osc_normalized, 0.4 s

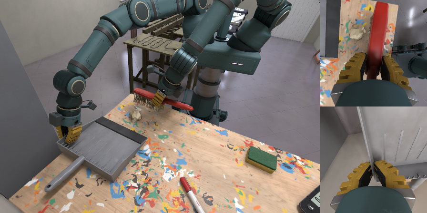R 736 -465 842, 33 -8 -94, 23 97 0, 1. L 501 -206 907, -9 -36 -93, -97 24 0, 31. Camera 1030 -90 1323, -75 -16 -64, -26 96 7

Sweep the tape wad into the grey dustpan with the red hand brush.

[0.000, 0.000, 0.000, 0.000, 0.000, 0.000, 1.00, 0.002, 0.004, -0.135, 0.001, 0.003, -0.033, 0.88]
